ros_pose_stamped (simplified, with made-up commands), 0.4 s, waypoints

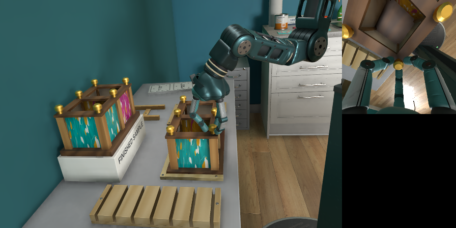R 73 394 158, 0 -1 -100, -45 -89 1, 25, tips 0 -22 152, 18 10 152, -17 10 153. Base. Camera -560 735 525, 86 -30 -40, -37 -92 -11
pose: {position: {x: 0.0734, y: 0.3938, z: 0.1582}, orientation: {x: 0.973, y: -0.232, z: 0.001, w: 0.005}}
gripper: {position: 0.0250}
thumb: {thumb_x: 0.0000, thumb_y: -0.0215, thumb_z: 0.1524}
index: {index_x: 0.0180, index_y: 0.0104, index_z: 0.1517}
middle: {middle_x: -0.0174, middle_y: 0.0101, middle_z: 0.1529}
base: {forward: 0.0000, left: 0.0000, turn_left: 0.000}

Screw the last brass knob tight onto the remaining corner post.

pose: {position: {x: 0.0733, y: 0.3948, z: 0.1580}, orientation: {x: 0.919, y: -0.394, z: 0.000, w: 0.002}}
gripper: {position: 0.0048}
thumb: {thumb_x: 0.0000, thumb_y: -0.0070, thumb_z: 0.1455}
index: {index_x: 0.0004, index_y: 0.0007, index_z: 0.1425}
middle: {middle_x: 0.0020, middle_y: -0.0009, middle_z: 0.1418}
base: {forward: -0.0001, left: 0.0000, turn_left: 0.000}
